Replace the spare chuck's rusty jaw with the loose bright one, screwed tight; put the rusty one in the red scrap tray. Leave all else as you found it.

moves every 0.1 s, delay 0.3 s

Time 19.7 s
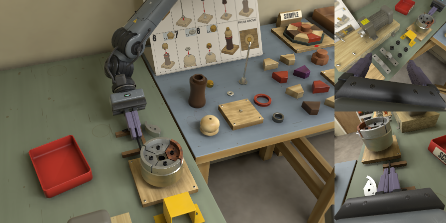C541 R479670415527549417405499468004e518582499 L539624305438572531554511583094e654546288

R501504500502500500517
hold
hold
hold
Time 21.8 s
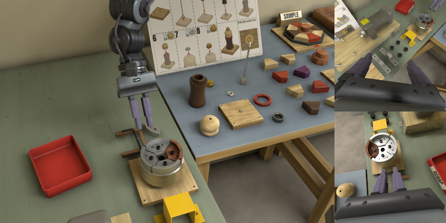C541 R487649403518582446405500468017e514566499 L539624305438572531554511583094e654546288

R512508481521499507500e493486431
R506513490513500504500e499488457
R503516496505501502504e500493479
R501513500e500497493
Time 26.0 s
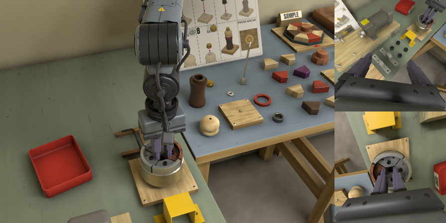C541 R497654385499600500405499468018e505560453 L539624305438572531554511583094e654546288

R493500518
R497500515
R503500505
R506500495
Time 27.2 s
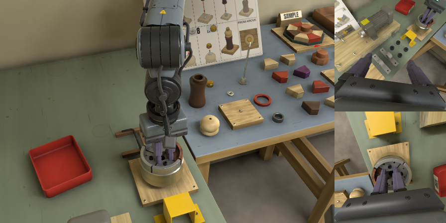C541 R498654383500600500405500467018e505560451 L539624304438572531554511583094e654546288

R503500505
R505500496
R507500490
R508500486
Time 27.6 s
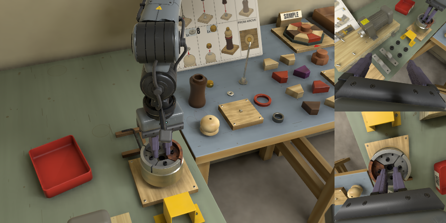C541 R496654388500600500405500468018e505560456 L539624305438572531554511583094e654546288

R508500485
R504501490
R500501497
R495501509
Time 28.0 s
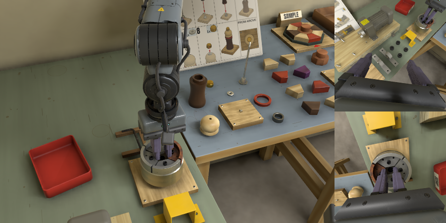C541 R497654385499600500405499468018e505560453 L539624305438572531554511583094e654546288

R493500518
R497500515
R503500505
R505500495e500497495
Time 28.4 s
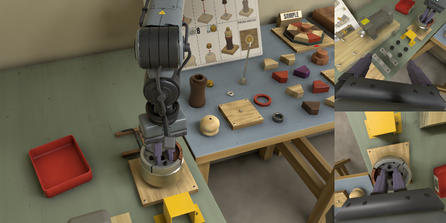C541 R497654384500600500405500467018e505560453 L539624304438572531554511583094e654546288

R507500490
R509500486
R508500486
R503501492
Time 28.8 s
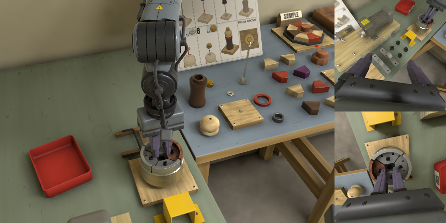C541 R496654388499600500405499468018e505560456 L539624305438572531554511583094e654547288

R499501498
R495500509
R493500517
R495500513
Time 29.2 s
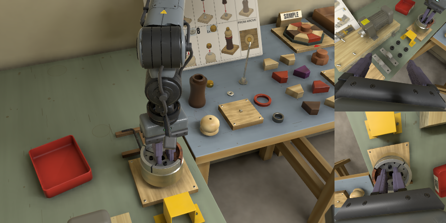C541 R498654383500600500405500467018e505560451 L539624304438572531554511583094e654547288

R498500504
hold
hold
R500490500e499491499
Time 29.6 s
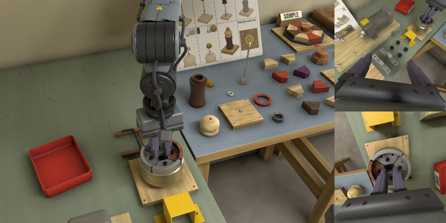C541 R496654388500600500405500468018e505560456 L539624305438572531554511583094e654547288

R501482500499501500500e499481503
R504481497494506501500
R510485495488512501500
R517490492480518500500
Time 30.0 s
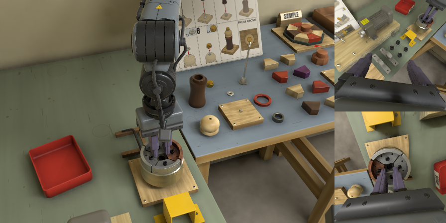C541 R496653388500600500405500467018e505558456 L539624305438572531554511583094e654547288

R521495490473523498500
R521500490473522496500
R518505491477518496500
R510510494486511497500
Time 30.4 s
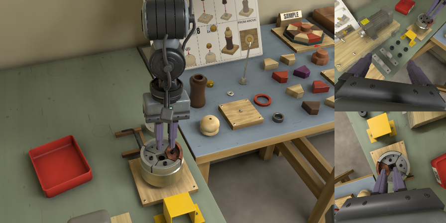C541 R501646385497597477401494490018e505558475 L539624304438572531554511583094e654547288

R504513498493505498500
R501511499
R501507500499501500481
R500504500500500500500
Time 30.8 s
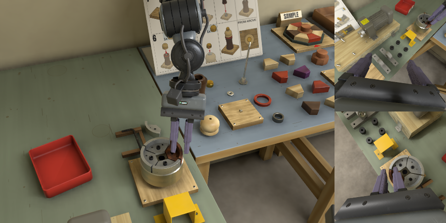C541 R507648382493588453401499513018e508563486 L539624305438572531554511583094e654547288

hold
hold
hold
hold
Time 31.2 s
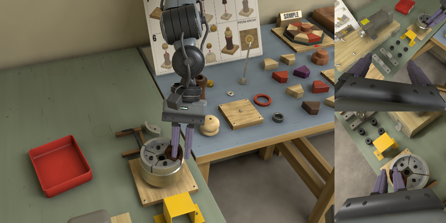C541 R508651382493587451401500515018e509564486 L539624304438572531554511583094e654547288

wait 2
R500488500
R499477500
R495475501
R489477501500501500500
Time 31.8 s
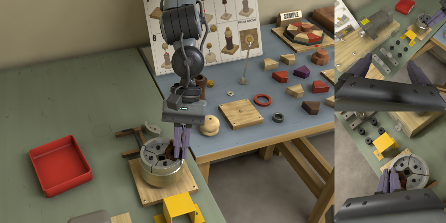C541 R508651382493587451401500514007e509564486 L539624304438572531554511583094e654547288

R473483502500504500500
R456488503501506500500e499491499
R447495504501507500500e498493495
R442501504500508501500
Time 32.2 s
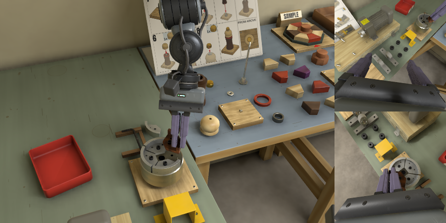C541 R505641382493587451401500515007e509561488 L539624304438572531554511583094e654547288

R440507505500508501500
R440510504500508500500
R442514504500508500500
R443518505500508501500
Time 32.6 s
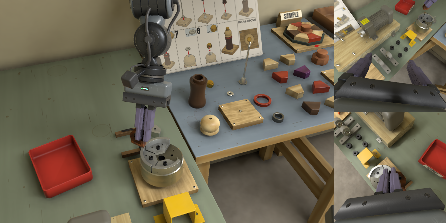C541 R480639384487587453404500527007e508559486 L539624305438572531554511583094e654547288

R446525505500507501500
R451532504500507501500
R464538503500505501500
R477540502500503501500
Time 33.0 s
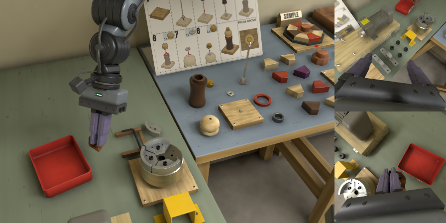C541 R457645386482587454407501537007e506562478 L539624305438572531554511583094e654547288

R489534501500502501500
R497525500
R499516500
R500509500
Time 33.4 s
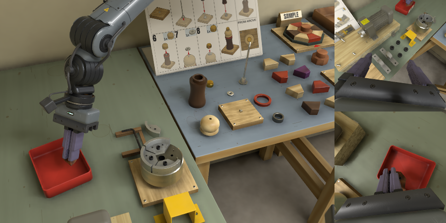C541 R440661387479587455410501544007e506570465 L539624304438572531554511583094e654547288

hold
hold
R500501501500500500510
R500501501500500500508
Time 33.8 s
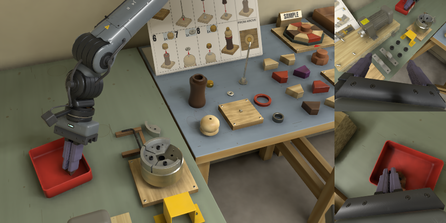C541 R439669387478587455410500544007e507575461 L539624304438572531554511583094e654547288

hold
hold
hold
hold
hold
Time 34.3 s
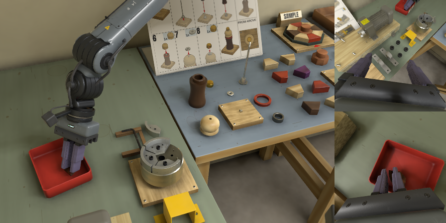C541 R439669388478587455410500544017e507575462 L539624304438572531554511583094e654547288

hold
R501489500500501499500
R502480501500503498503
R507478506500510494500
R516483511501519488505
R523487515502527484500e499489515
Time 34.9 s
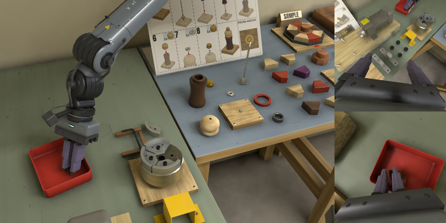C541 R440668387478587455411501545015e507574462 L539624304438572531554511583094e654547288

R527491518502533482500
R529495521502536482500
R530498522503537483504
R531499522504537484500
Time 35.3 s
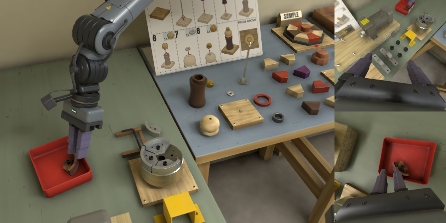C541 R446659392481591462427513567020e506569469 L539624305438572531554511583094e654546288

R532501521505538485500
R532502522506538486500
R533504522506538488500
R533505523506537490500e502500509
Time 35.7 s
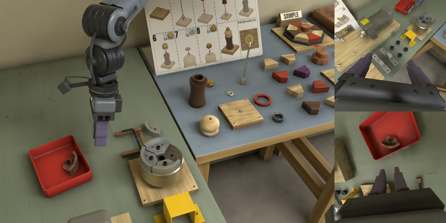C541 R459657401487596475479522595024e507568477 L539624304438572531554511583094e654546288

R534506523507536491500
R533507523507534493500
R533509522506529495500
R527510518505520496500
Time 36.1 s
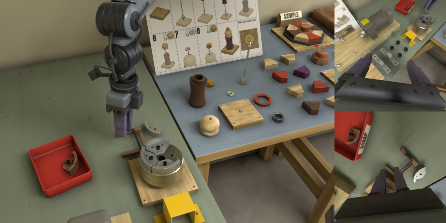C541 R473659411494599489538513591024e508569482 L539624305438572531554511583094e654546288

R519509513503511498500
R510505506501504499500
hold
hold
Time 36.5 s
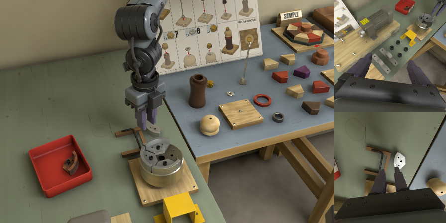C541 R488663421500600500575501566024e510571487 L539624305438572531554511583094e654546288

hold
hold
R496506504500500500496
R492512508
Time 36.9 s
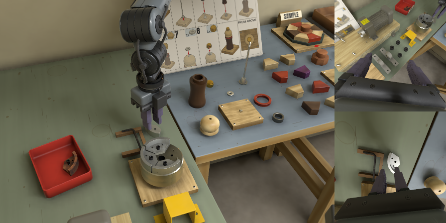C541 R489663422500600500576500565024e510571487 L539624304438572531554511583094e654546288

R495517507
R498518502
R500514500
R500508500
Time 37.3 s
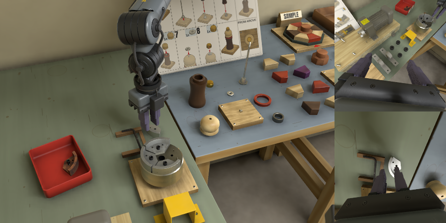C541 R487668424500600500576500565024e511572488 L539624305438572531554511583094e654546288

hold
hold
R500500500500501500480
hold
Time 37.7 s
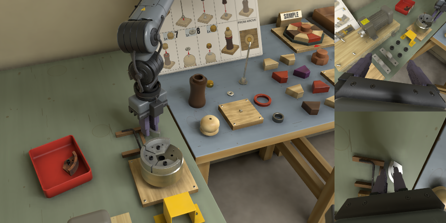C541 R487672425500600500576500565020e511574487 L539624305438572531554511583094e654546288

R500500500500500500500
hold
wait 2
R500488500
R501475499500497500500
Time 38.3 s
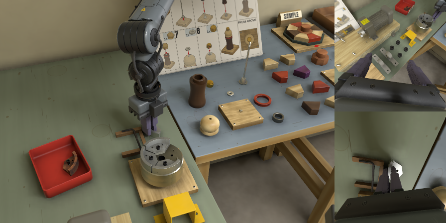C541 R487672425500600500577500564009e511574487 L539624304438572531554511583094e654546288

R502466494500488500500
R504463490500479500500e495481497
R507466485500469500500e493474492
R509472483500463500500e492472486
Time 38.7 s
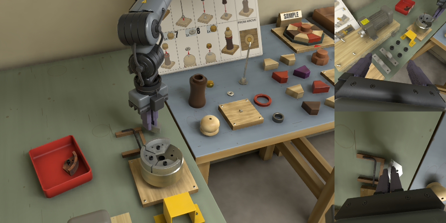C541 R488663424500600500571500570009e510570488 L539624305438572531554511583094e654546288

R511478481500460499500e493474484
R511482482500458499500e494475483 Le500501500
R510486481500457500500e495481483
R510488480500457500500e496484482
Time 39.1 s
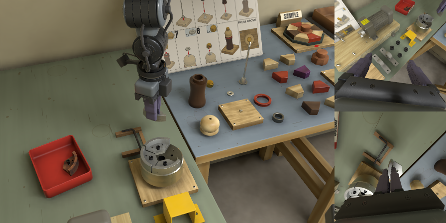C541 R491651417500600500532500595009e508562485 L539624304438572531554511583094e654546288

R512490481500457500500e497485482
R511491481500456500500e497487483
R511493480500456500500e498490480
R511495480500456500500e498493482
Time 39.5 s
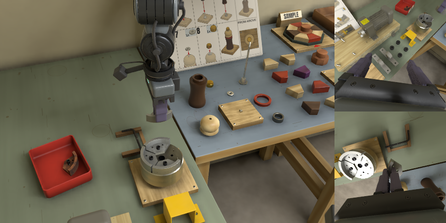C541 R496646409500600500467500594009e506553477 L539624304438572531554511583094e654547288

R511496481500456500500e499494481
R510498480500456500500e499494481
R511501481500456500500e500495479
R511503481499458500500e501495478
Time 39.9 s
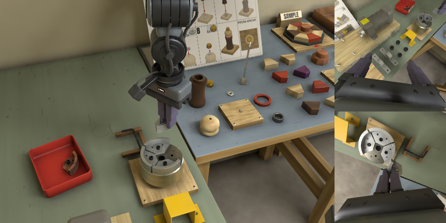C541 R501643400500600500415500552009e505548469 L539624305438572531554511583094e654547288

R509507483499464500500
R507511488500472500500
R504514493500484500500
R501514497500494500500
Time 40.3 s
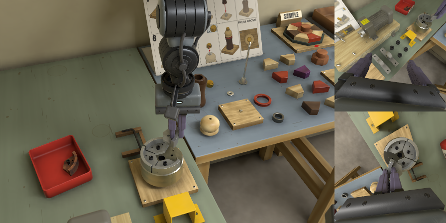C541 R506644392500600500401500489009e505545460 L539624304438572531554511583094e654547288

R500508500500498500500
hold
hold
hold
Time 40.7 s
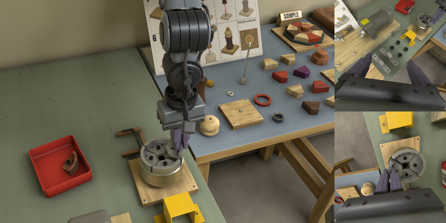C541 R507650389500600500405500468009e505548455 L539624304438572531554511583094e654547288

R499502500500499500500
R499504500500498500500
R499504500
R500504499
R500504500
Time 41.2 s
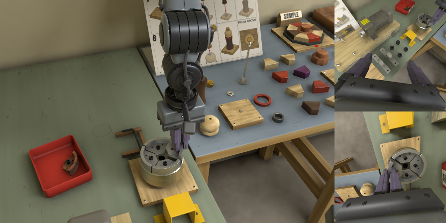C541 R507650389500600500405500468009e505548455 L539624305438572531554511583094e654547288

R500503500
R500502500
R500502500
R500503500
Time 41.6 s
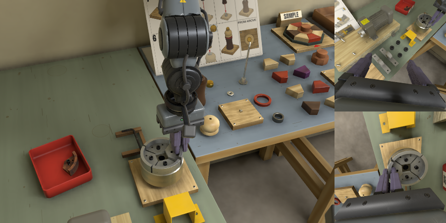C541 R507652389500600500406500466009e505549454 L539624304438572531554511583094e654547288

R499504500
hold
hold
R500501500500500500510
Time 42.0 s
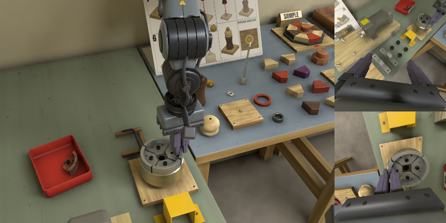C541 R507654389500600500406500467009e505550454 L539624305438572531554511583094e654547288

R500501500500500500507
hold
hold
hold
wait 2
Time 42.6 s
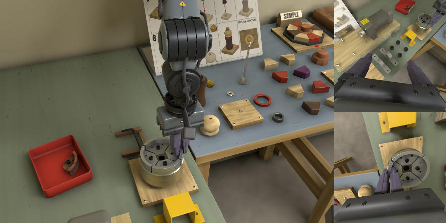C541 R507654389500600500406500467016e505550454 L539624305438572531554511583094e654547288

hold
hold
hold
R499489500
